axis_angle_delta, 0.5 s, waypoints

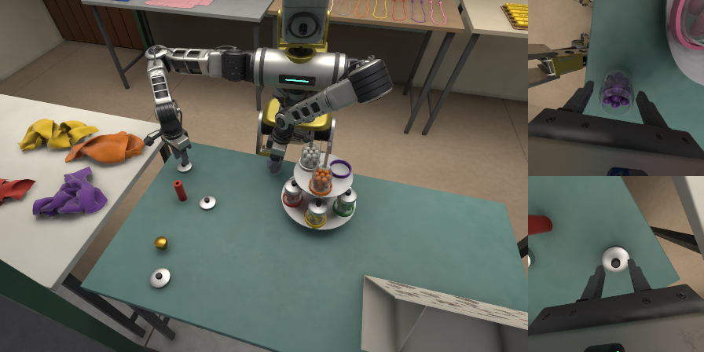R 279 -393 52, 1 0 -100, -52 -85 0, 41. L 234 -49 47, 0 -17 -99, 100 -3 0, 76. Base. Camera 967 53 832, -64 -13 -76, -18 98 -2

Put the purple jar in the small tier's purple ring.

right position: -0.1 0.0 0.1; rotation: -0.02 0.98 -0.19 0.5
left position: 0.0 -0.1 0.0; rotation: 0.03 1.00 0.01 0.7; gripper: 4.9
base: 0.0 0.0 0.0
